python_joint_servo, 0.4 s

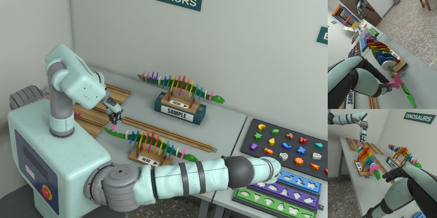R joints 95 58 -129 70 -149 -69 -69, 499 -235 172, -32 32 -89, 41 89 17, 81, tips 13 -10 103, 18 89 104, 3 90 105. L joints 11 34 4 112 102 -109 -7, 401 265 121, 2 -3 -100, -45 89 -3, 0, tips 13 -32 105, 14 -44 106, 6 -36 56. Torso joints 311. Base. Camera -416 -812 1354, 54 53 -65, 74 -67 7
right.servo_j([1.652, 1.014, -2.255, 1.223, -2.600, -1.205, -1.209])
right.gripper.move(0.081)
right.move_thumb(0.013, -0.010, 0.103)
right.move_index(0.018, 0.089, 0.104)
right.move_middle(0.003, 0.090, 0.105)
left.servo_j([0.200, 0.598, 0.072, 1.960, 1.780, -1.908, -0.120])
left.gripper.move(0.000)
left.move_thumb(0.013, -0.032, 0.105)
left.move_index(0.014, -0.044, 0.106)
left.move_middle(0.006, -0.036, 0.056)
torso.move(0.311)
base.move(0.000, 0.000, 0.000)

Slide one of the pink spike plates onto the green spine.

left.servo_j([0.180, 0.566, 0.074, 1.937, 1.743, -1.884, -0.173])
left.move_thumb(0.014, -0.039, 0.102)
left.move_index(0.015, -0.039, 0.104)
left.move_middle(0.006, -0.036, 0.057)
